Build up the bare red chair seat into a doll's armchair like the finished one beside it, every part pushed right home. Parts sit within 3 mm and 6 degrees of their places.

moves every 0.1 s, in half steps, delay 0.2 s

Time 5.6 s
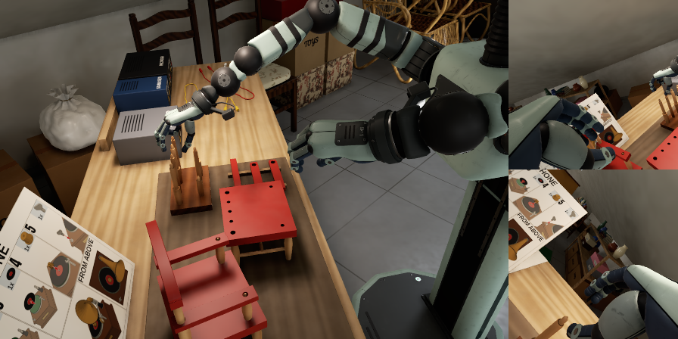C537 R440629450469594483410466472037t513515604i520564605m505564605r492534556e536569502 L515585369470584545593536495020t513477605i518444606m504444605r490444602e614574320

R499508498504500502500 L495530515471526499500
R502498503 L495532515469526500500e468488513
L495538515469524500500
L495544515472522501500
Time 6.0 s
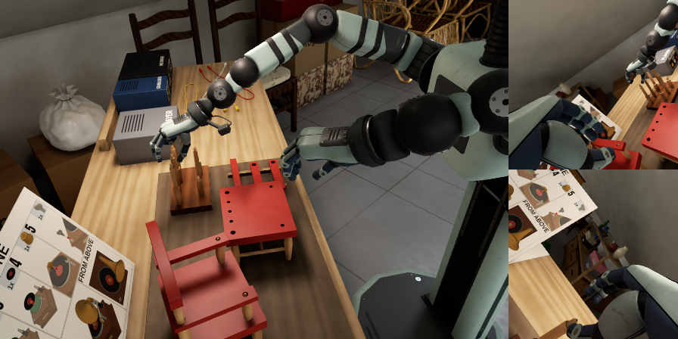C537 R438633447467594489411466469037t513515604i520564605m505564605r492534556e534572495 L514592371478593531590531470020t513477605i518444606m504444605r490444602e609571323

L492550514474522500500
L494556513480518498500
L496552512488510500500
L500534507494504501500
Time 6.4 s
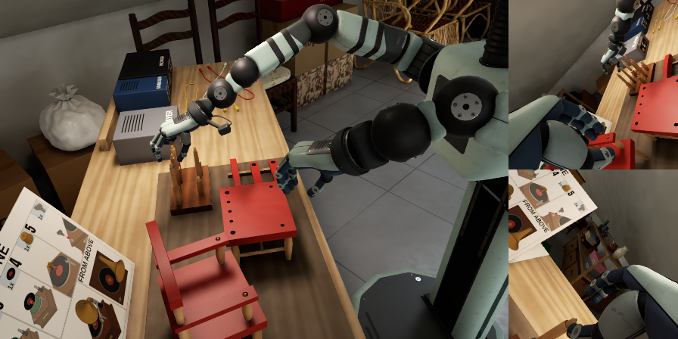C537 R438633448467594489411466469037t513515604i520564605m505564605r492534556e534572495 L512602373482597515584523450020t513477605i518444606m504444605r490444602e604569325

hold
L504500502
hold
hold
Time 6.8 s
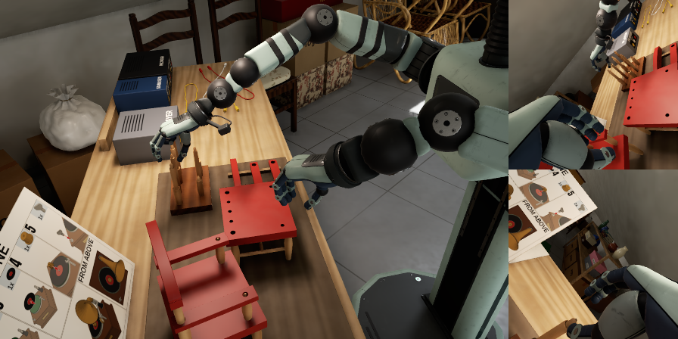C537 R438633448467594489411466469037t513515604i520564605m505564605r492534556e534572495 L511608373482598511582521447020t513477605i518444606m504444605r490444602e602570325

hold
R504500502
R505498504 L504498502
hold
hold
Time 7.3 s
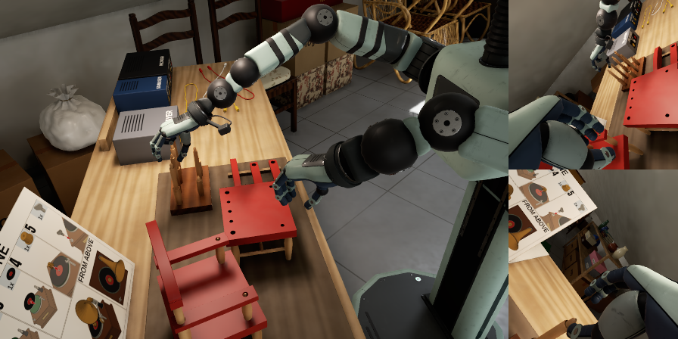C537 R438633448467594489411466469037t513515604i520564605m505564605r492534556e534572495 L512608374482598511582521447020t513477605i518444606m504444605r490444602e602570325

hold
R503520505t500501500i500499500m500499500e493520507
R505542509t500505500i500495500m500495500e489530509
R505552511
